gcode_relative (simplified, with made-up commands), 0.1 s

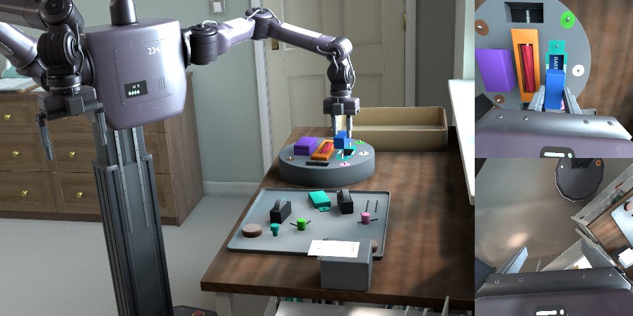R 399 -314 400, 0 0 -100, 0 100 0, 110. L 212 658 146, 0 0 -100, 89 46 0, 35. Base. Camera 1628 -737 778, -78 53 -33, 58 81 -9

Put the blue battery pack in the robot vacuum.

T2 G91 G1 X-3.4 Y7.6 Z-4.5 A0.2 B-0.1 C0.6 S0.0
